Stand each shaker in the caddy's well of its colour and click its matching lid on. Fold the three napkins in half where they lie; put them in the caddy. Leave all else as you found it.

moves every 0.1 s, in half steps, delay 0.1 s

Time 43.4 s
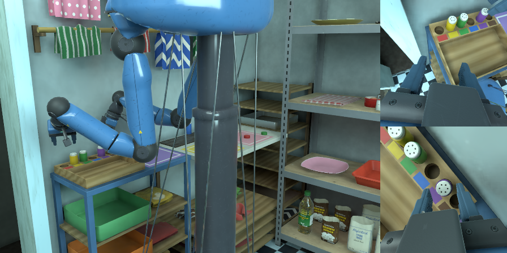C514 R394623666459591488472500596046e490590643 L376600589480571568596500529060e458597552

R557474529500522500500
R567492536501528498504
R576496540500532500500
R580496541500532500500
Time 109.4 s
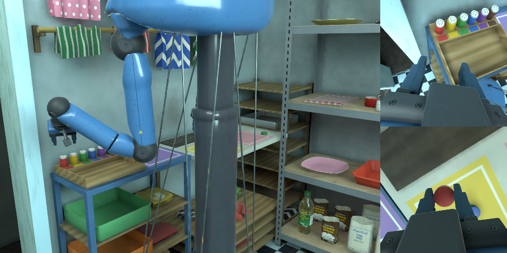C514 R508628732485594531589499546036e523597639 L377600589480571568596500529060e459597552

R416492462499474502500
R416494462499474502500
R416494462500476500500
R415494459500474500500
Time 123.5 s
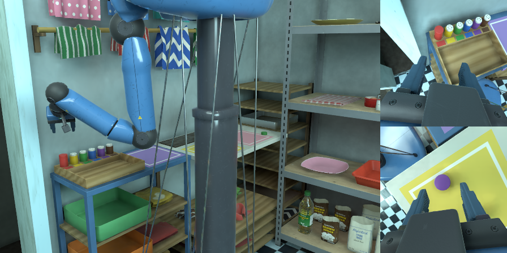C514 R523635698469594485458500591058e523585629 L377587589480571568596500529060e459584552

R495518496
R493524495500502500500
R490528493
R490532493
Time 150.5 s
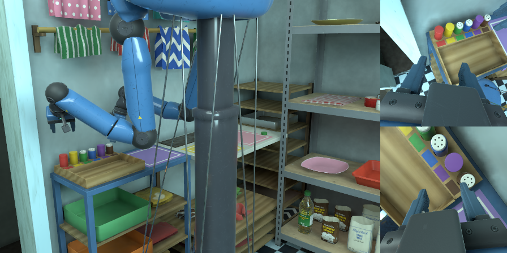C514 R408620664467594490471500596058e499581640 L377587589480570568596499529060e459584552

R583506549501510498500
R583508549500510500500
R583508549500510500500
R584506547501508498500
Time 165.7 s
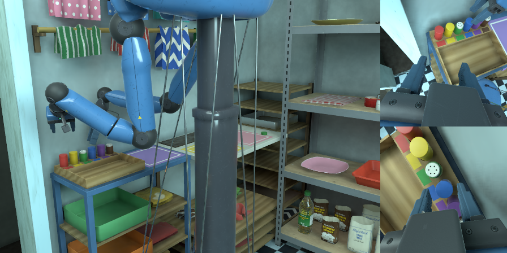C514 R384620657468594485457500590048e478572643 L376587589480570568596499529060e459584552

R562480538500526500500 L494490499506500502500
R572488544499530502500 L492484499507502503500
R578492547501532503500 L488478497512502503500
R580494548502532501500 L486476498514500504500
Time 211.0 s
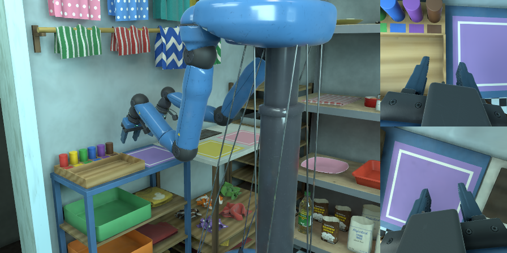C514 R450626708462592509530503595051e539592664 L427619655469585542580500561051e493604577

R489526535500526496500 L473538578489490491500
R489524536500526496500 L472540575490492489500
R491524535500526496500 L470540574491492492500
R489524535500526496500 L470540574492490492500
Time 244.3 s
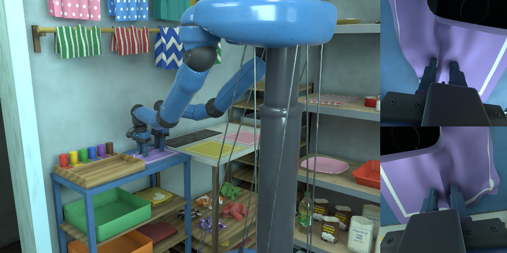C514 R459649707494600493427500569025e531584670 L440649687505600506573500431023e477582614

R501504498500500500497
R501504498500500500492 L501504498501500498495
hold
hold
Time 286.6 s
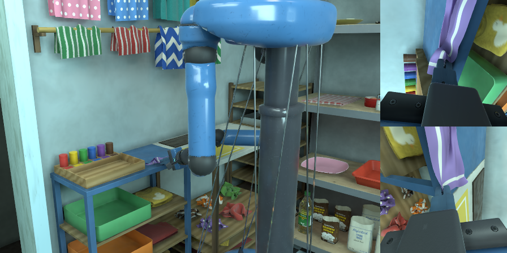C514 R497648683440557556458418539002e609603632 L466645654432536564526593475002e510605539

R497462503 L494468493488500488500
R495458502 L494464493486500487500
R495458502497500497500 L492462492487498485500
R495458502495500496500 L491462492489500486500
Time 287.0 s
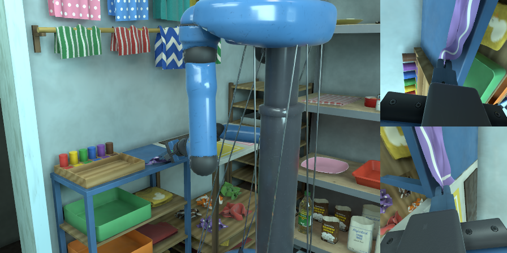C514 R496640684440557556458418539002e609603632 L465638653436548560534588467002e511605538

R494458504495500496500 L489462491490500489500
R496458505495500496500 L489462491489500491500
R497458503496502494500 L490462493491500490500
R495458502496502494500 L490462493491500490500
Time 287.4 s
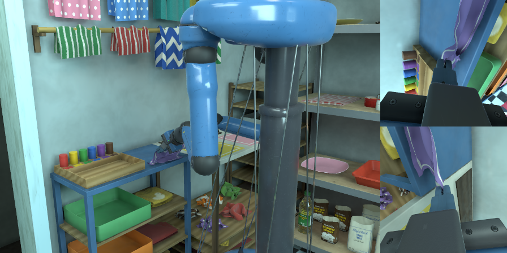C514 R495631684442561554455421542002e606604632 L463630651441559555542581459002e512605540

R495458502493500495500 L490462493491500492500
R497460503494500493500 L491460496492500492500
R497460503494500493500 L493460497492498492500
R497458503492500492500 L494460498492498492500
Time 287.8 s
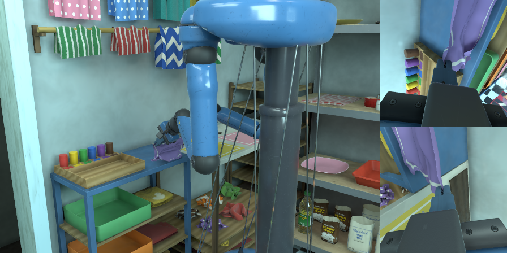C514 R494621685446566552452425545002e600606633 L461621650446566552548575454002e512606545

R497458501492500492500 L493458497494500493500
R497460501494500493500 L492458499493500495500
R497464503494500493500 L494464498493500495500
R497468501493500495500 L496470498493500495500
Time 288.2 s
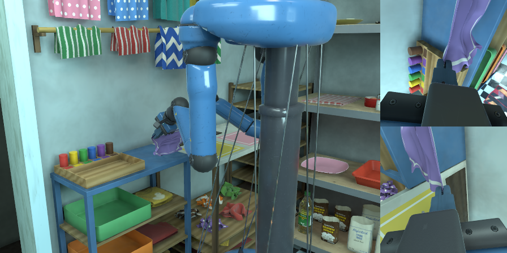C514 R494612685449571548448430549002e591607636 L459612649449571548551570451002e511607553

R499478502495500496500 L496478498
R499486502 L498486499499498497500
L500494500
hold
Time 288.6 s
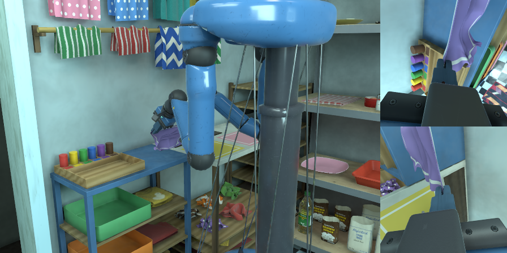C514 R493607686451574546446433551002e585607637 L459607649451574546554567449002e509607559

hold
hold
hold
hold
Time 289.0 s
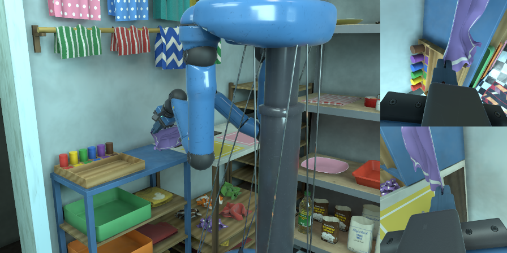C514 R493607686451574546446433551002e585607637 L459607649451574546554567449002e509607559

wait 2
R500504500499500497500 L498504499498500499500
R499510502495500496500 L496512500495500496500
R497522507492500492500 L492522503492500492500
R495532511490500489500 L489530504490500489500
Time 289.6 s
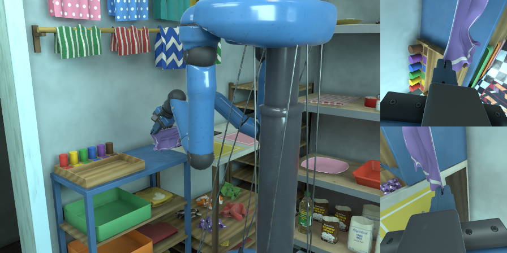C514 R493609686453577544444436553002e584607638 L458609649453576544555565448002e509607560

R494538513487500485500 L489538506487500485500
R494542513486502483500 L486542507486500483500
R491542516484502482500 L485542509484502482500
R488540517484500482500 L482540512484502482500
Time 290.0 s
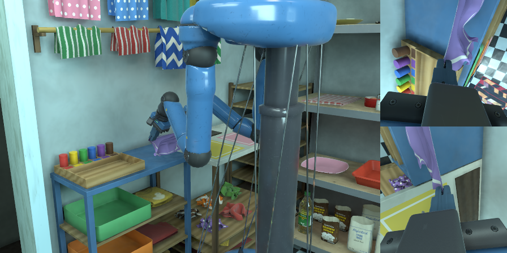C514 R492618689463586536438448559002e578607640 L455617651462585536562552441002e506607565

R485536520484500482500 L480536515483500484500
R480532520485500485500 L479532517483498484500
R478530521487500485500 L478530521485498485500
R477528523487500485500 L475528522487500485500
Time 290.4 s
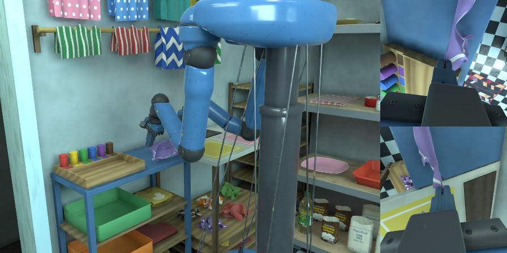C514 R488626693474593525432464564002e568606645 L451625654474593525568536436002e501606575

R476526525488500488500 L475526522488500488500
R476524525490500489500 L474524524490500489500
R475522526490500489500 L474522524490500489500
R474522526491500490500 L472522525491500492500
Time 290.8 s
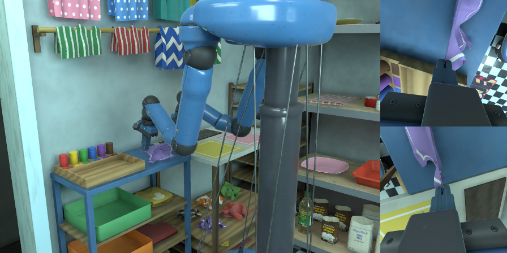C514 R482632698483597516429477567002e558603652 L445632660483597516571523433002e494603585

R474522526493500491500 L474522526492500492500
R474520526492500492500 L474520526492500492500
R474520526491500492500 L472520525491500492500
R474520526491500490500 L472520525491500490500
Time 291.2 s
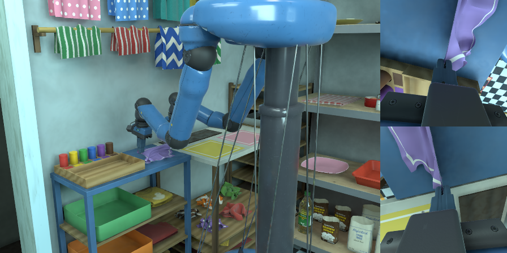C514 R476637704490599509428487568002e549599658 L439637665490599509572513432002e488598593

R473518527494500493500 L471518527494500493500
R470516528497500497500 L470516528497500497500
R470514528 L470514528498500499500
R471514531499500497500 L468514528498500499500
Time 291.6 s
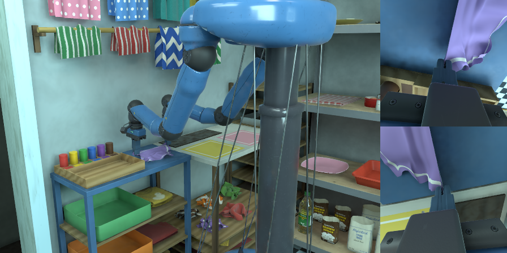C514 R469641710495600505427493569002e540592665 L432641672495600505572507431002e480592602

R471514531497500497500 L468514528496500498500
R469514530 L469514530
R468514530 L469514530499500497500
R468512528500500500500 L468512530
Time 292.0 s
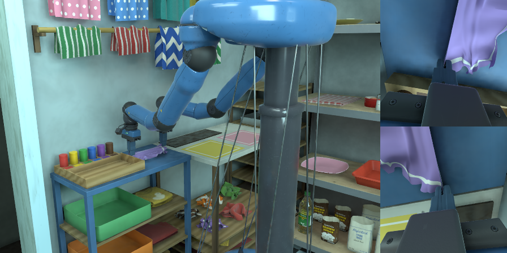C514 R463645717497600503427496569002e532584671 L426645678497600502572504431002e474584610

R473508527 L469508526502500501500
R477506523 L475508522503500503500
R484504517502500501500 L482506516
R491502511 L489502510
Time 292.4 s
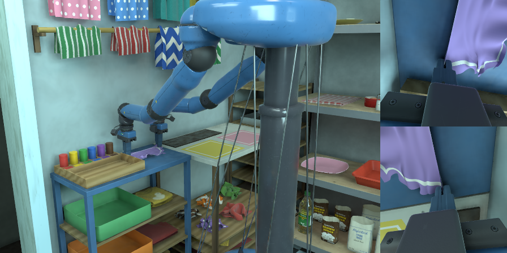C514 R457647722497600503427496569002e524574677 L420647684497600503572504431002e468574617

R496500505
hold
hold
hold
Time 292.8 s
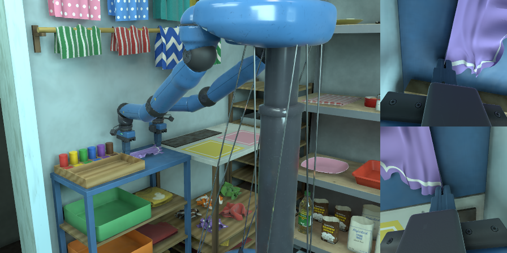C514 R456647724497600503427496569002e523572678 L419647685497600503572505431002e466571619

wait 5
L498500499500500500510
hold
L500500500
hold
hold
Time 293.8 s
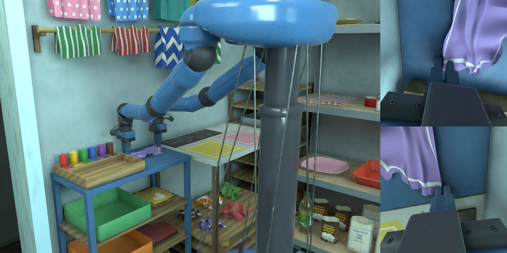C514 R456647724497600503427496569002e523572678 L419647685497600503572505431012e466571619

hold
L500498500500500500506
hold
hold
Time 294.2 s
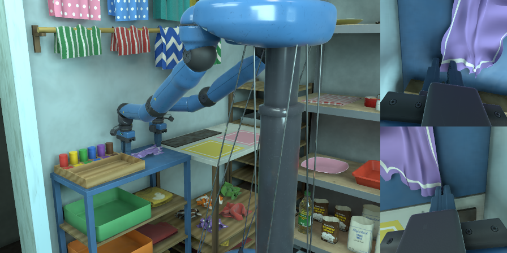C514 R456647724497600503427496569002e523572678 L419647685497600503572505431018e466571619

L502492501
R500500500499500502500 L504484502501500503500
R500500500498500504500 L506472501
R500500500496500505500 L513462501502500501491
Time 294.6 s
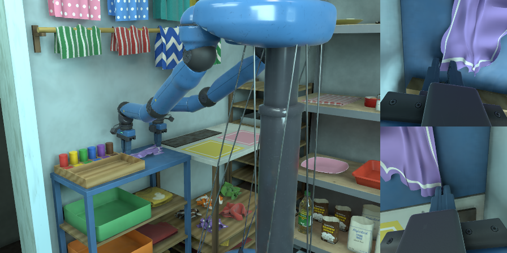C514 R456647724496600503427495569002e523572678 L419645685496600504572506431018e467572618

R500498500492500508500 L531462505504500502500
R500498500489500510500 L549472504504500500500
R500498500485500515500 L558480501505500498500
R499498502481498518500 L562484503505500498500
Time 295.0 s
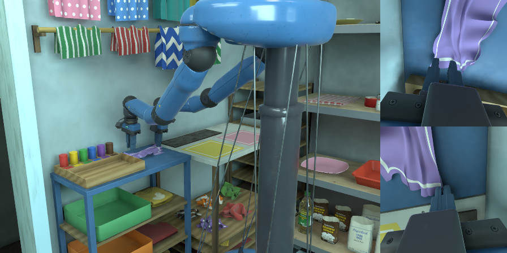C514 R455647724490599496428495569002e525573679 L427637686495600507572508431018e472579615

R500498500480498520500 L562488507505500498500
R500498500480500520500 L561492509505500498500
R500498500484498517500 L561500516503500497492
R500498500488498512500 L558506523500500496500
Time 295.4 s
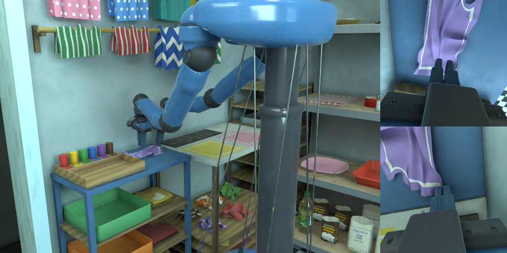C514 R456647724475595482428495569002e529574683 L440635687496599511573511432001e480586611

R500498500492500508500 L555508528499502493500
R499498502494500504500 L557508529501502494500
R500498500497500503500 L558510527501500494500
L554512526501500494500
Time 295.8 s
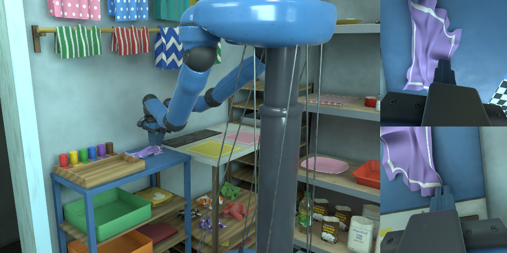C514 R455647724470593476428495569002e530574686 L453637694500599511572507431000e484586614

R501500498 L544516524500500496500
L531524518500500496500
L517522512499500497500
L505516504
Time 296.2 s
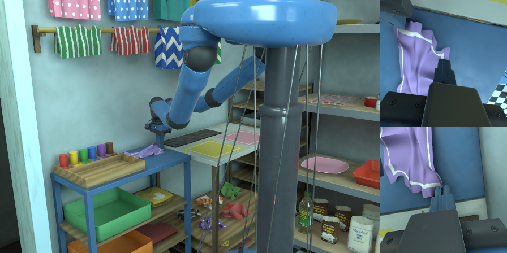C514 R455646724470592476428494569002e531574685 L462641698504599510573504431000e487584617

L502508501
hold
hold
hold
hold
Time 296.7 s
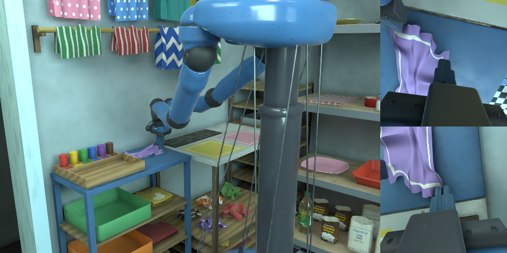C514 R455647724470592476428494569002e531574685 L462643699504599510573504431000e488584618

L500504500499500497500
L501510503497500497500
L501514507496500498500
L503516508496500498500
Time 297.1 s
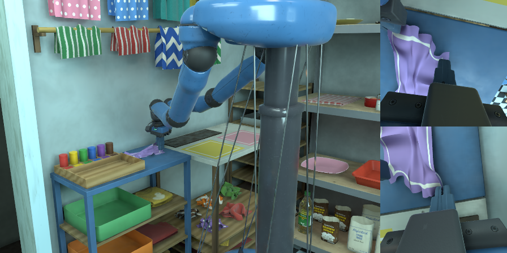C514 R455647724470592476428494569002e531574685 L462645699505599509573502431000e487582619

L502516505496500498500
L502510505
L501508503498500499500
L500508500
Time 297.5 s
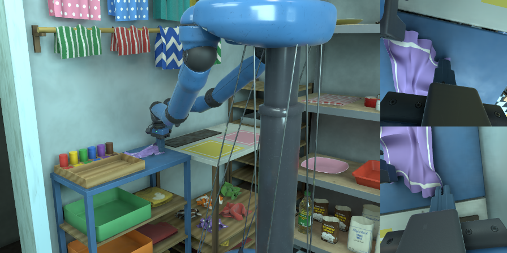C514 R455647724470592476428494569002e531574685 L463648700506600506573500431000e486579622

L500506500
L500504500
L501504498
hold
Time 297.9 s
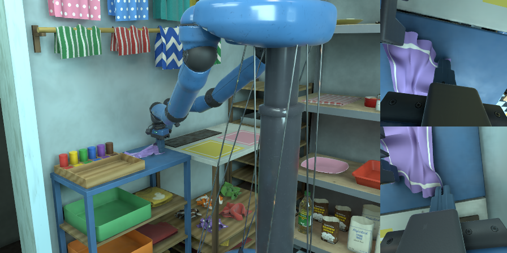C514 R455646724470592476428494569002e531574685 L463649700507600506573499431000e486578623

L503504499
L506504496
L513504495
L520504494
L526504491
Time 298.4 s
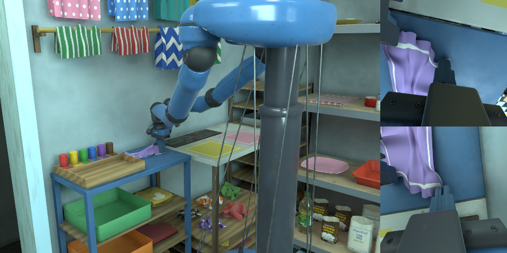C514 R455647724470592476428494569002e531574685 L464649700506600506573500431000e487579622

L526504490
L526504490
L526504490
L529504489
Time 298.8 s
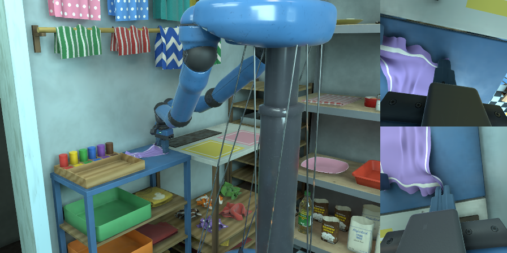C514 R455647724470592476428494569002e531574685 L469649699506600506573500431000e490583619

L529504489
L526504490
L526504490
L527504488
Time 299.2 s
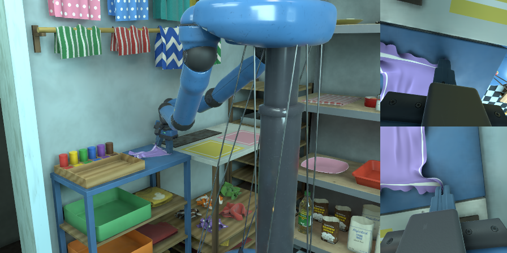C514 R455647724470592476428494569002e531574685 L474649697506600506573500431000e493586616

L527504488
L527504488
L528504486
L526504485
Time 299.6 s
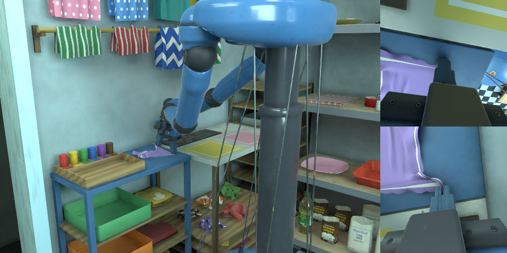C514 R455647724470592476428494569002e531574685 L480649695506600506573500431000e495589614

L526504485
L523504486
L520504489
L515504491
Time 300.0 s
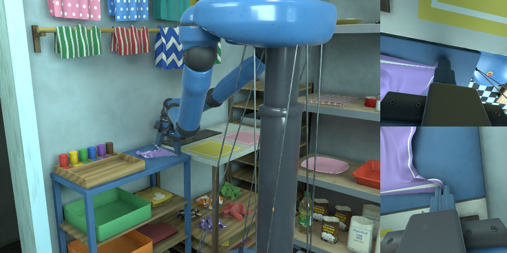C514 R455647724470592476428494569002e531574685 L485649692506600506573500431000e498591610

L511504494
hold
hold
hold
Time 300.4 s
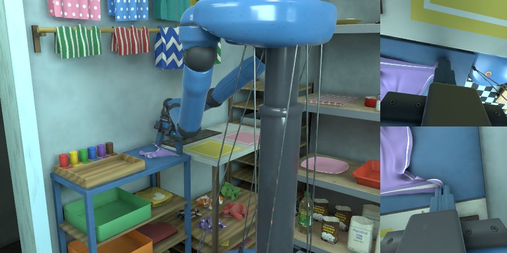C514 R455647724470592476428494569002e531574685 L487649692506600506573500431000e499592610

hold
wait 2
L507506494
L509508493
L513508490
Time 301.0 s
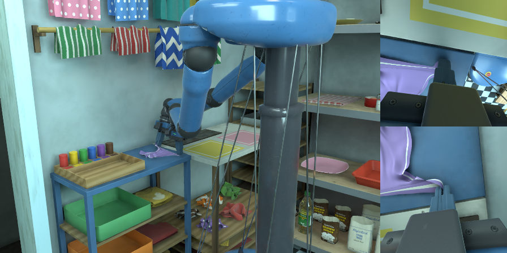C514 R455647724470592476428494569002e531574685 L487649691506600506573500431000e499592609

L515508487
L517508486
L520508485
L520508485
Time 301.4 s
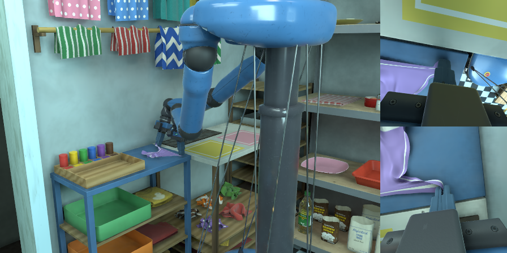C514 R455647724470592476428494569002e531574685 L489649690506600507573500431000e500593608

L518508484
L518508484
L517508486
L514508489
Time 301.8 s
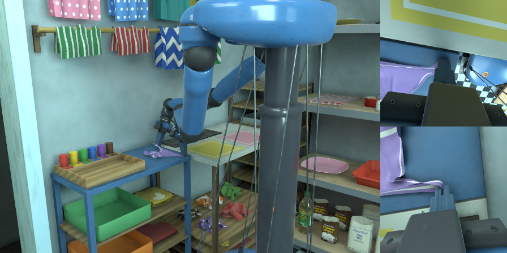C514 R455647724470592476428494569002e531574685 L493649688506600507573500431000e501595605

L510508491
hold
hold
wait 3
L502500494500502500500
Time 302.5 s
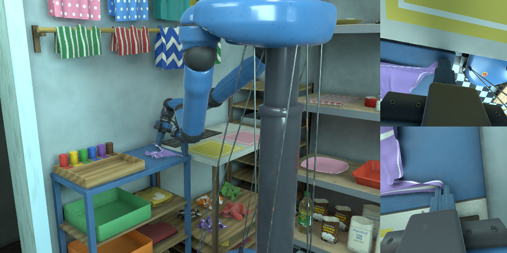C514 R455646724470592476428494569002e531574685 L494649687506600507573500431000e502596604

L501490494504502502500
L494470493507500505500
L482456492508500508500
L460462487508500508500
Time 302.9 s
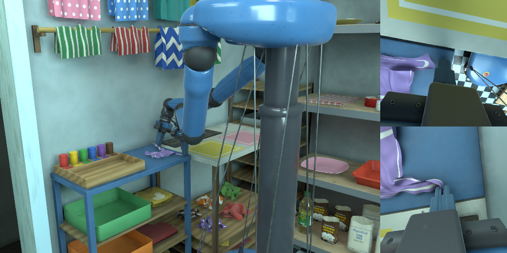C514 R455646724470592476428494569002e531574685 L493646686504600509572504431000e503597602

L441474481506500507500
L432482481505500504500
L430486481503500503500
L431486479
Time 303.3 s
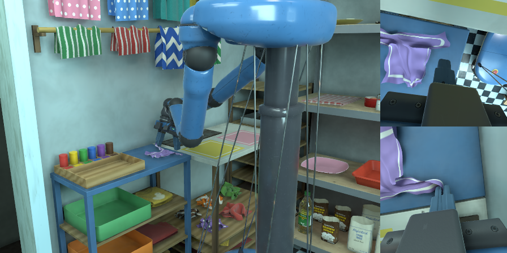C514 R455646724470592476428494569002e531574685 L481639682499599514572511431000e500598598

L433484479503500503500
L432484481
L432486481502500505500
L432486481504500506500
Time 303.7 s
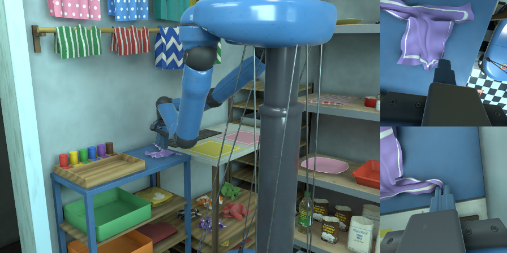C514 R455646724470592476428494569002e531574685 L466636678497599516571513431000e495599596

L432488481
L428490484
L430494489
L437498494
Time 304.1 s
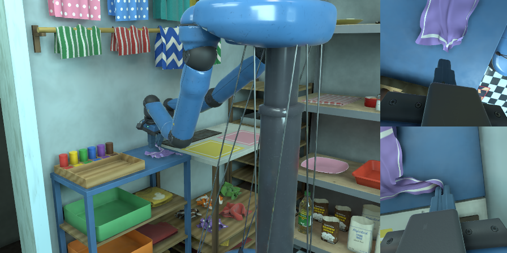C514 R455646724470592476428494569002e531574685 L450633674495598518571516432000e489598596

L445500496
L460500496
L477498497501498503500
L490500498
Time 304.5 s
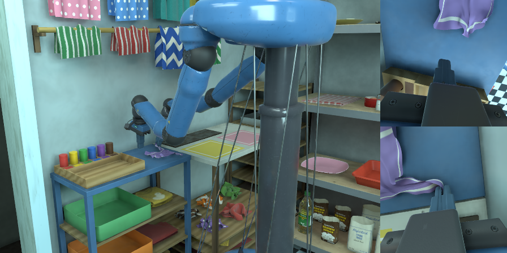C514 R455647724470592476428494569002e531574685 L438633673495598518571516432000e484595598

hold
hold
hold
L504502506499500497500
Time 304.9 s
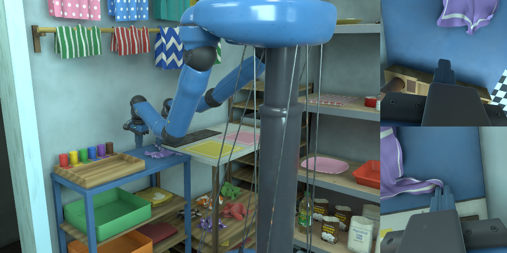C514 R455647724470592476428494569002e531574685 L437633673494598518571517432000e484595597

L508506512497500497500
L514512523495500496500
L518518534493500495500
L523522543494500493500
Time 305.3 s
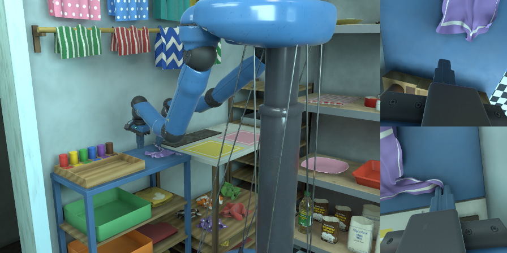C514 R455646724470592476428494569002e531574685 L439635676497599515572513432000e483594600

L523524547492500492500
L524524550491500490500
L525524548493500491500
L521528537494500493500
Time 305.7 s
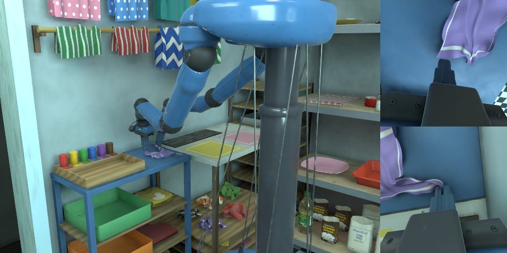C514 R455647724470592476428494569002e531574685 L444641687504600509573504431000e481587610

L514530528495500496500
L507522514
L503516503
L500512500
